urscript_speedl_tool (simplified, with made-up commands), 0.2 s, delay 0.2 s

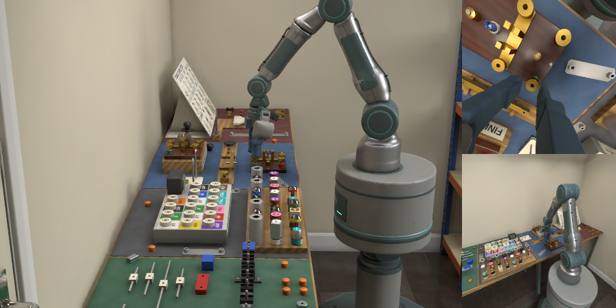R 83 792 2351, -5 100 -1, 23 0 -97, 31. Base. Camera 1626, 0 32 95, 100 1 0

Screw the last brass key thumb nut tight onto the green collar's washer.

speedl(in_tool([0.000, 0.002, -0.003, 0.01, 0.03, -0.01]), a=5)
rq_move(168)
set_base([0.000, 0.000, 0.00])
